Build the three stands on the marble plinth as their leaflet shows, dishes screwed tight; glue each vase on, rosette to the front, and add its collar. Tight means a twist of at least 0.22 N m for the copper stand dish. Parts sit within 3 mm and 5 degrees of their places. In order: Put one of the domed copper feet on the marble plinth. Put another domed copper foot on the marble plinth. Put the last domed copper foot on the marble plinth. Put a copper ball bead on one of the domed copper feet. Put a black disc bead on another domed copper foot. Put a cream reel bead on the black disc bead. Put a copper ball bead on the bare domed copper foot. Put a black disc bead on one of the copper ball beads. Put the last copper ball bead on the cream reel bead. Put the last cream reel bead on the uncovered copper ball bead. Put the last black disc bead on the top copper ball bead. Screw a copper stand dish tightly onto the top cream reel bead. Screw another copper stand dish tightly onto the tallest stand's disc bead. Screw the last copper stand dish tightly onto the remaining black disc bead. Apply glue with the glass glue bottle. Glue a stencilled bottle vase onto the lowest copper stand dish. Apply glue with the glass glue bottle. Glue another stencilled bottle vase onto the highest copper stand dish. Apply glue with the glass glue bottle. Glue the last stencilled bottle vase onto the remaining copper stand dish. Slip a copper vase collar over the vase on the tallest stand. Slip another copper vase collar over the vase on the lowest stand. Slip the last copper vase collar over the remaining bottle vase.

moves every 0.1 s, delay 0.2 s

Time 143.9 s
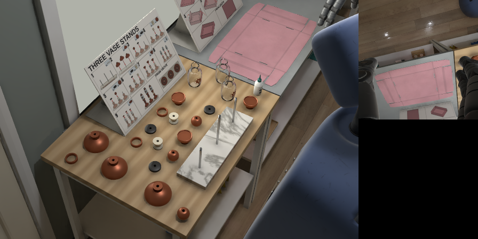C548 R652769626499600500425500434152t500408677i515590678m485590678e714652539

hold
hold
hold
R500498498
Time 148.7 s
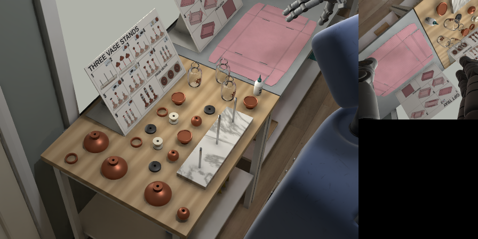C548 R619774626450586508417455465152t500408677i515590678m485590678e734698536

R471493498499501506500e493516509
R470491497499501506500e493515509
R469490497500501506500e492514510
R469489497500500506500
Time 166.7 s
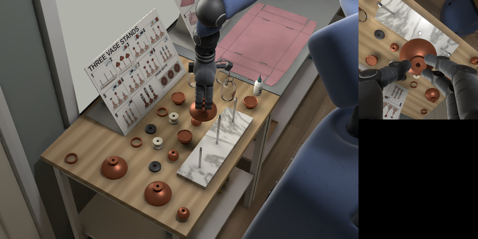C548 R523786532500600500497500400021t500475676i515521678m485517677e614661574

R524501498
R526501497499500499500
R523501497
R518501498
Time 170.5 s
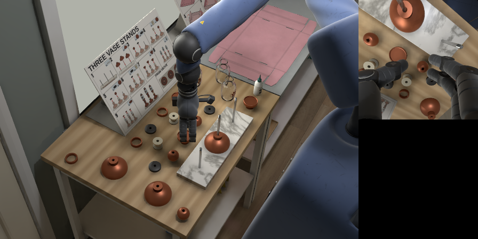C548 R505814519501600499497499400038t500469677i515529679m485529678e582683573

R471515446e449516479
R477518446e452519478
R483520448e457521479
R487520453500500501500e463521480
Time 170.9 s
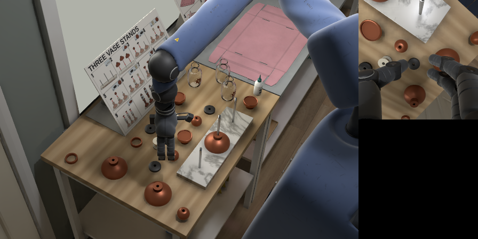C548 R491818499501600500497500400038t500469677i515529679m485529678e559688563

R491515464
R495510474
R497504487
R499501494
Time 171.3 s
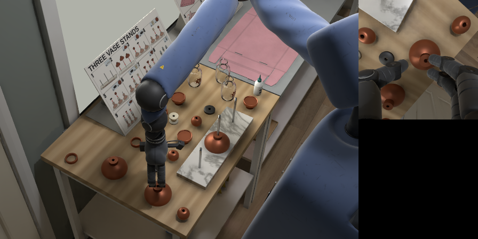C548 R485826482501600500497500400038t500469677i515529679m485529678e546694556

hold
hold
R501508500
R501516500501499501500
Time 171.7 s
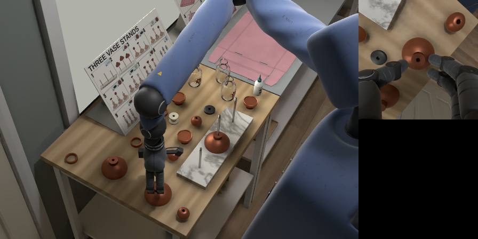C548 R485827480500600500497500400038t500469677i515529679m485529678e546695556

R501517500
R500512499
hold
R500501498
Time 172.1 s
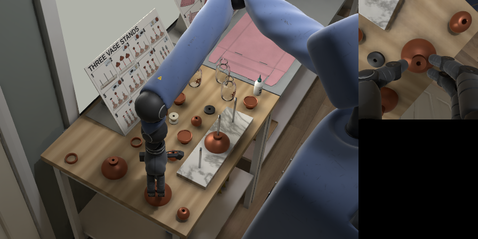C548 R485832480500600500498500400038t500469677i515529679m485529678e545700556

R500499499
hold
Rt500504500i500495499m500496500
Rt500505500i500494499
Rt500505500i500494500m500496500
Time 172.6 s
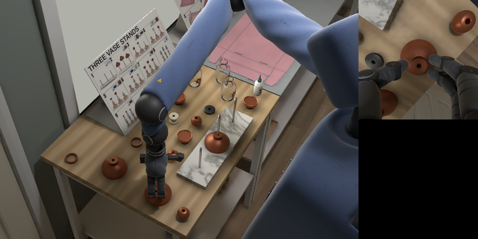C548 R485834480500600500498500400037t500469677i515529679m485529678e545700556

Rt500505500i500495500m500496500
Rt500505500i500495500m500496500
Rt500501500i500499500m500496500
Rm500496501
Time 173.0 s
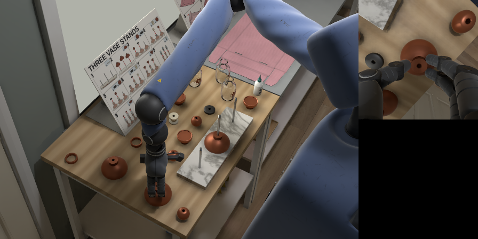C548 R485834480500600500498500400025t500475677i515523678m485524678e545700556

Rt500502499i500498499m500499500
Rt500507498i500495499m500498499
Rt500511497i500492498m500495498
R500497499t500510497m500495498
R501488500m500494498
R504476503i500491497e510482506
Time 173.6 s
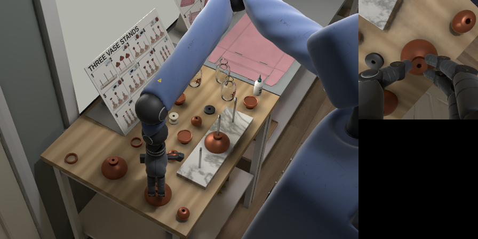C548 R485834480500600500498500400022t500477677i515522678m485522678e545700556

R513466514t500509497e522473512
R523459525t500510497m500493498e537468520
R529455533t500511496i500490497m500492497e548467524
R531453535t500512496i500489497e552467523
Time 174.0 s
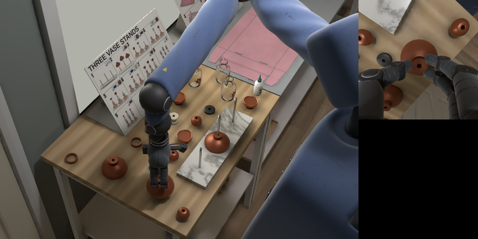C548 R490821486499600501498501400022t500477677i515522678m485522678e554690560

R529455534e552469520
R526459530e549472516
R520468523e539479511
R514477516e528486507
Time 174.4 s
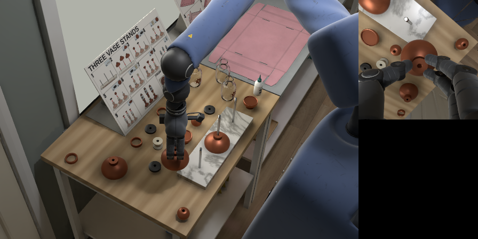C548 R501805499499600500498500400021t500478677i515522679m485521678e570679567

R507488508e515494504
Re505498501
hold
hold
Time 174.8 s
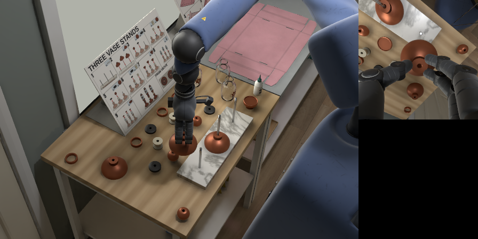C548 R507797505499600500498500400021t500478677i515522679m485521678e582672570

R502498498
R511499498500501499500
R521501498
R527502498499500499500
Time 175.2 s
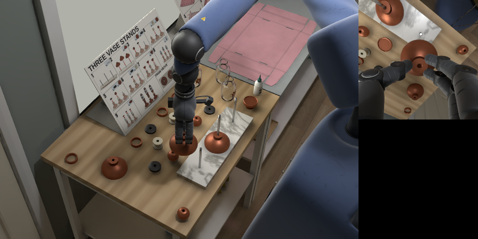C548 R508798505500600500498500400021t500478677i515522679m485521678e583672571

R527501498499500498500
R522501498
R514503497
R507505498
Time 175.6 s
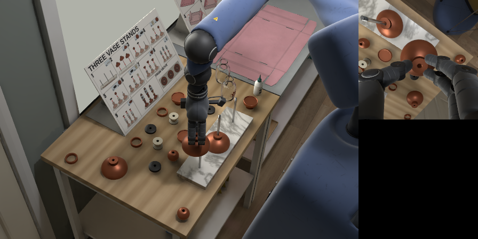C548 R519799505501600499497499400021t500478677i515522679m485521678e590674573

R502505498
R500507499
R500511499
R501521499
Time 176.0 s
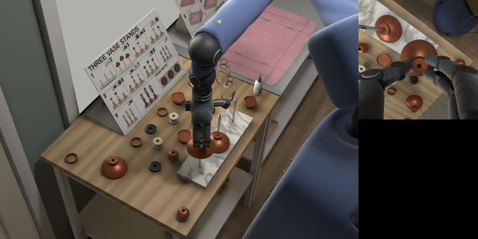C548 R521802505502600499497499400021t500478677i515522679m485521678e590676574

R500530498
R500535498
R500535498
R500533498
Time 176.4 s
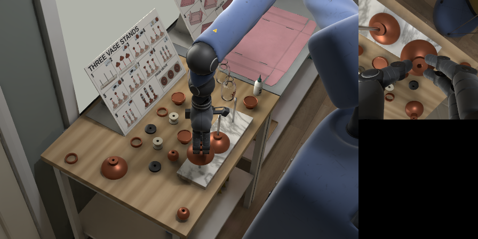C548 R521812505502600499497499400021t500478677i515522679m485521678e589682575

R500530498
R500522498
R500513498
R500505498
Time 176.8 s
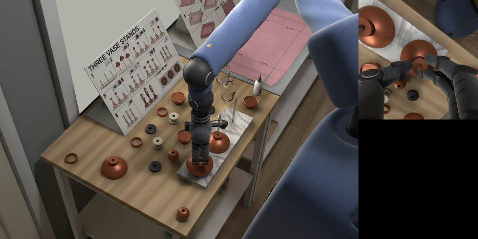C548 R521827505502600499497499400021t500477677i515521679m485521678e585696576

hold
hold
Rt500509497i500493498m500494499
R500498498t500503499i500497499m500498499
Rt500499500i500501500m500501500
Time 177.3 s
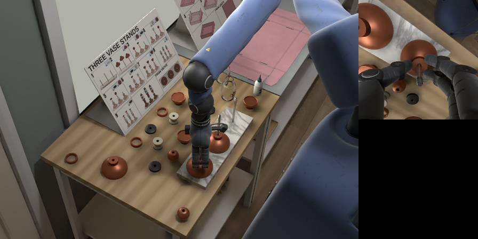C548 R521828505502600499497499400023t500476677i515522679m485521678e585697576

R499496498t500498500i500502500m500502500
R492491498t500497500i500503500m500503500
R482488499t500497500i500504500m500504500
R463492500t500495499i500507499m500506500e477493491
R447497501i500505499
R437500501t500497500
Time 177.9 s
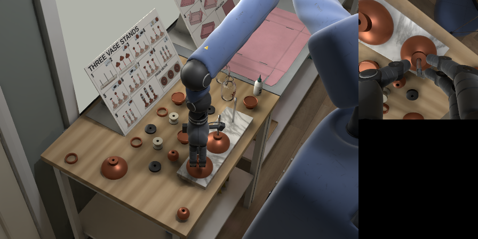C548 R516825505502600499497499400030t500473677i515526679m485525678e580695574

R435501501500499501500
R435501501m500501500e460504480
R435501500501500502500e459503478
R434501500e459504476
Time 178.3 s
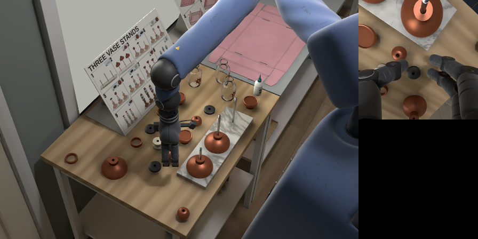C548 R490826506502600499498499400038t500469677i515530678m485529678e562696566

R435501500
R439501500
R444500500
R457500500
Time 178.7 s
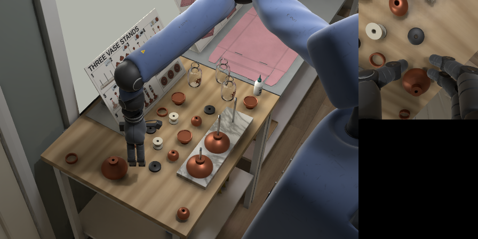C548 R463827507502600499498499400038t500469677i515530678m485529678e545698555

R471500500
R486499500
hold
R500499499
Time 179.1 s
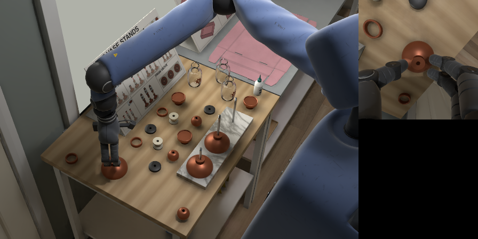C548 R447827507502600499498499400038t500469677i515530678m485529678e537699549

hold
hold
hold
R499499498
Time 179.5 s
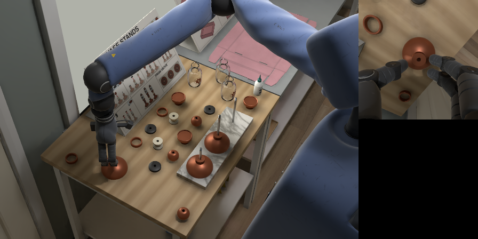C548 R446827507501600500498500400038t500469677i515530678m485529678e536699549

hold
hold
R500499499
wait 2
R502508499
R504515499501500501500e500509501
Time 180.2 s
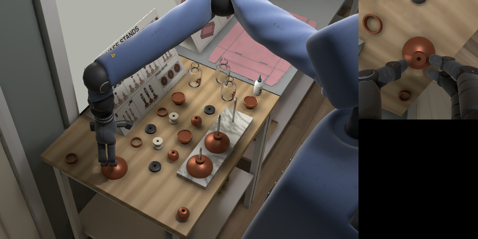C548 R446827507501600500498500400038t500469677i515530678m485529678e536699548

R503516499e499510500
R500511499e498508499
R500506499500500500500
hold
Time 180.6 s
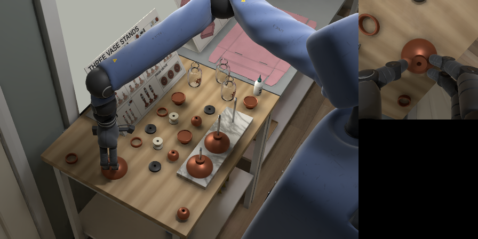C548 R446833507500600500498500400038t500469677i515530678m485529678e536703549

hold
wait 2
Rt500505500i500496500m500496500
Rm500495500
Rt500505500i500496500
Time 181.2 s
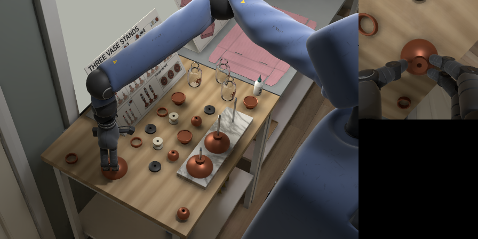C548 R446834507500600500498500400038t500469677i515530678m485529678e536703549

Rt500505500i500496500m500495500
Rt500505500i500496500m500495500
Rt500505500i500496500m500495500
Rt500500499i500501500m500495500
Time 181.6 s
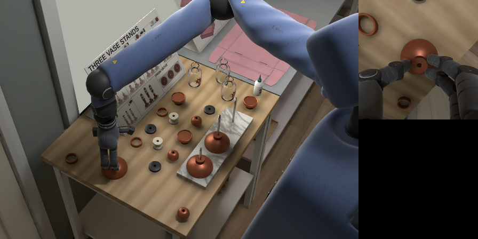C548 R446834507500600500498500400027t500475677i515525678m485524678e536703549

Rt500505498i500497499m500498499
Rt500509497i500494498m500495498
Rt500510497
R501497499m500495498
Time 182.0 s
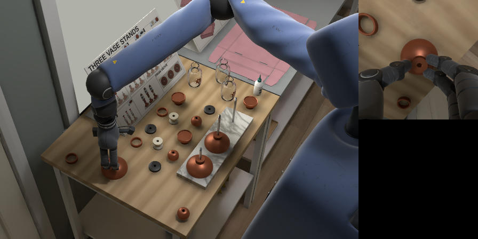C548 R446834507500600500498500400023t500477677i515523678m485521678e536703549

R503489500i500494498m500494498
R507480502
R522476511t500509497i500493498m500493498
R538477520
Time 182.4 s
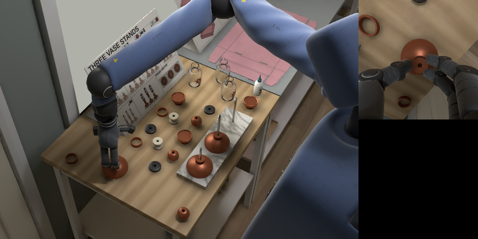C548 R448830508500600500498500400022t500478676i515523678m485521678e538700550

R549478527t500511496i500492498m500492497e545483531
R553478528i500491498m500491497e549481530
R554478529e552484529
R554478529t500511496i500491497e554486527
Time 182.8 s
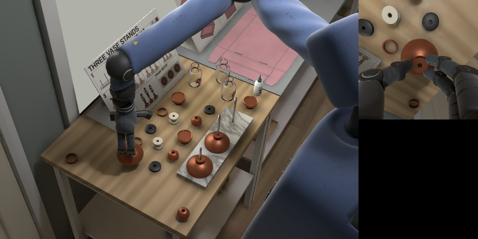C548 R466821518499600501498501400021t500478676i515523678m485521678e556692562

R553477528e555484524
R554478529e558484522
R554478529e559486519
R554478529e561487517
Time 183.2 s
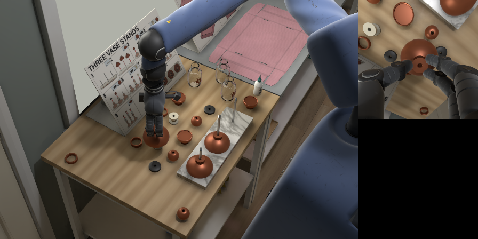C548 R486813529499600501498501400021t500478676i515523678m485521678e573687570

R554478529e562488514
R554477529e564488511
R554478528e565490508
R553478528e562491504
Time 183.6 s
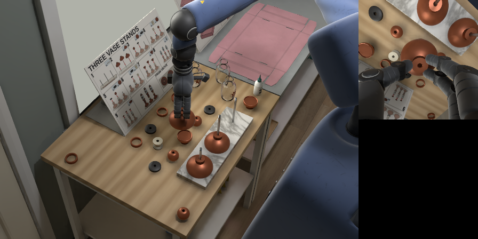C548 R512804543499600500498500400021t500478676i515523678m485521678e607679578

R550479527e561493502
R545481524e555495500
R535485518e542496498
R524489512e526490496
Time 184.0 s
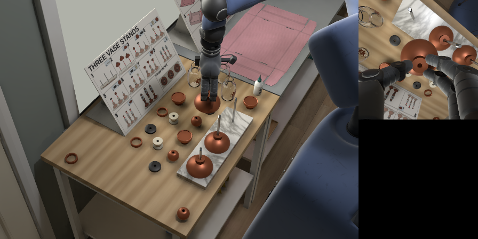C548 R530797553499600500498500400021t500478676i515523678m485521678e627677579

R512494505e512492497
R503496501
hold
hold
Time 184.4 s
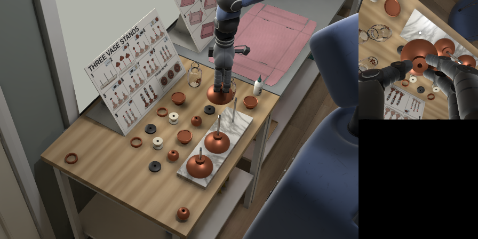C548 R539793558499600500498500400021t500478676i515523678m485521678e639673578

hold
hold
R500497498
hold
hold
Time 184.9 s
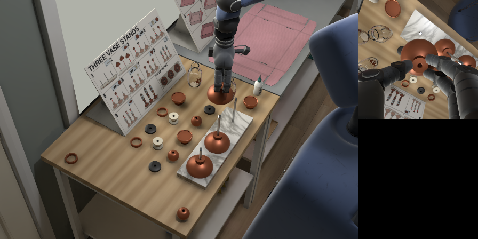C548 R539793558500600500498500400021t500478676i515523678m485521678e639673578

R500498499
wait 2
R506499498
R516499498499500500500
R524500499
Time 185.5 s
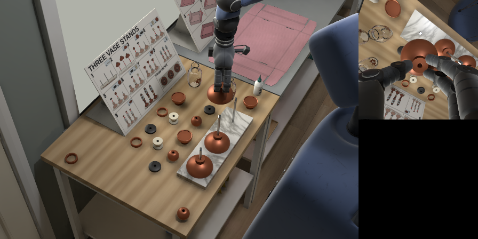C548 R539793558500600500498500400021t500478676i515523678m485521678e640673578

R527500499499500499500
R524501499
R518501499499500499500
R512502499
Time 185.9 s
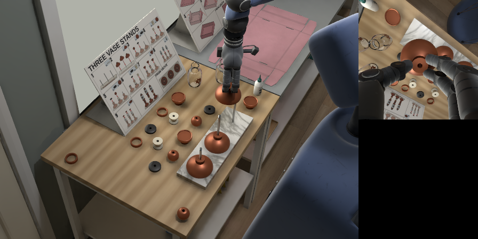C548 R548794558500600499498499400021t500478676i515523678m485521678e648675578

R505504498
R501505498
R500506498
R500512498
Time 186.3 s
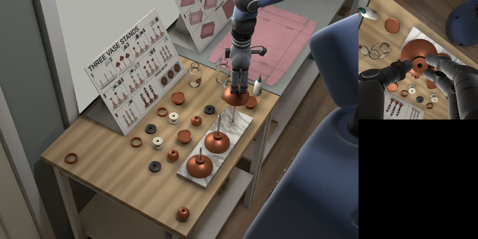C548 R554796558501600498498498400021t500478676i515523678m485521678e653677577

R500522498
R500529498
R500533498
R500534499
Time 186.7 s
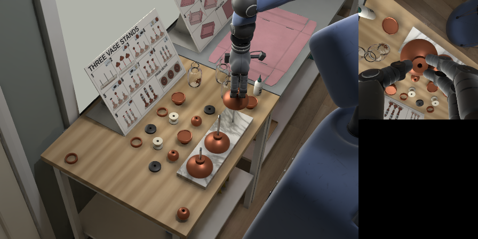C548 R554802558501600498498498400021t500478676i515523678m485521678e652680578

R500534498
R500533498
R500531498
R500525498
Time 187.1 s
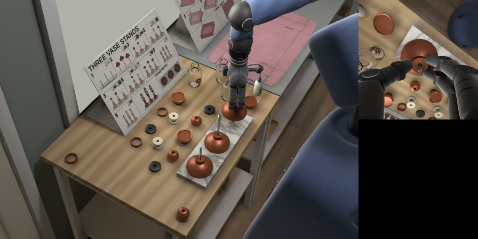C548 R554818558502600498498498400021t500478676i515523678m485521678e648691581

R500516498
R500507498
R500501498
hold
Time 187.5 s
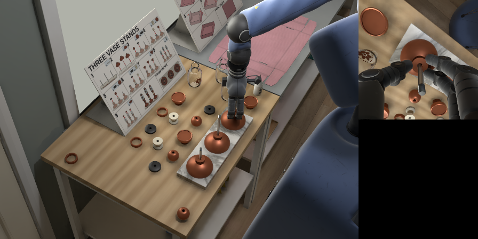C548 R554828558501600498498498400021t500478676i515523678m485521678e647696582

hold
Rt500506498i500496499m500496499
Rt500501500i500500501m500500501
R500498499t500499500i500502500m500502500
R500496499t500497500i500503500m500503500
R500490498t500496499i500504499m500504499
R500482498t500492500i500507500m500508500
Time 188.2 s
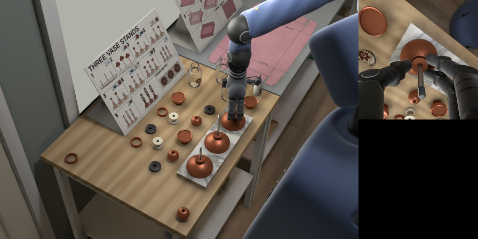C548 R554828559501600498498498400025t500476677i515525678m485522678e647696582

R499476499t500492500m500508500
R499476499e506487498
R500484499
hold
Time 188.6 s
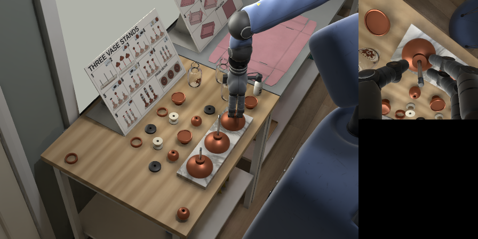C548 R554821558501600498498498400040t500468676i515531678m485530678e649692581

hold
hold
hold
Rt500492503i500509502m500508502
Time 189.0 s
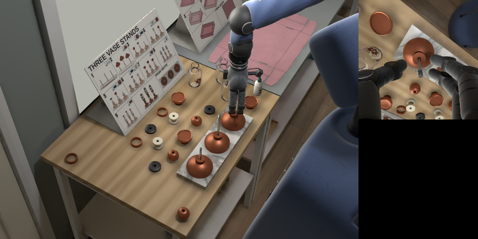C548 R554819559501600498498498400043t500467676i515532678m485532678e649690581

Rt500473506i500527505m500526505
Rt500455503i500546503m500546503
Rt500454497i500545498m500546498
Rt500468494i500527495m500528495
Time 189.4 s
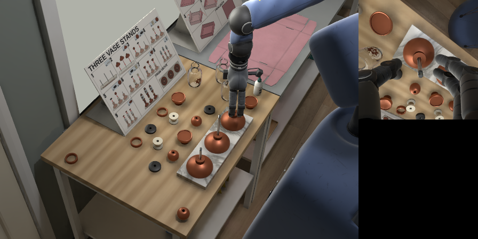C548 R554819558501600498498498400096t500440682i515559684m485558683e649690581

Rt500485496i500515496m500515496
Rt500494498m500507498
Ri500504499
R500496498t500504500i500496500m500496500
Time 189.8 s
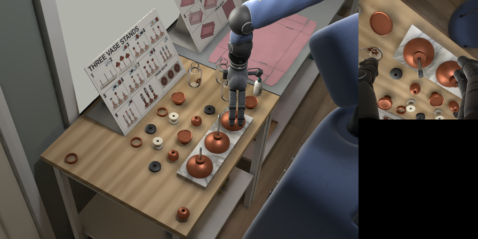C548 R554819559501600498498498400152t500408677i515590679m485589678e649690581

R499485498t500512500i500488500m500488500
R498472495t500512500
R494459486t500510499i500490499m500490499
R489453475t500507499i500490499m500490499e493477497
